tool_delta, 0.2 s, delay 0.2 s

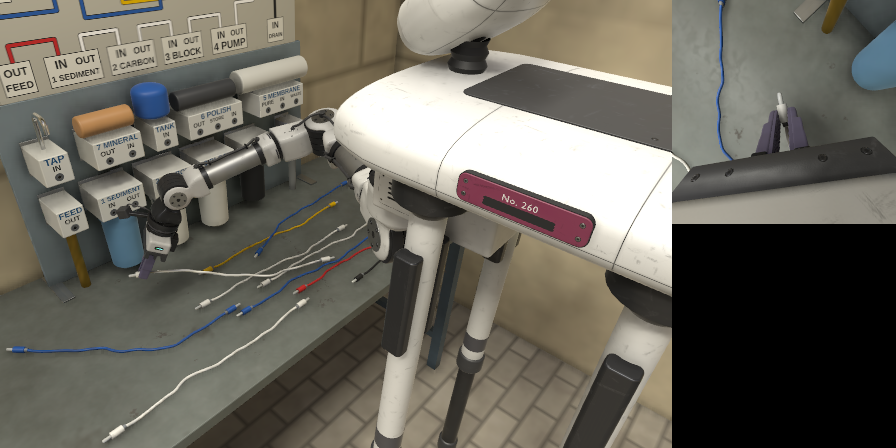R -427 755 923, -42 90 -13, -31 -1 95, 12. Base. Camera 855, 2 55 83, 100 -3 0

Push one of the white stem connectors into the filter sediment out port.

R480543401469500566488 B500500500
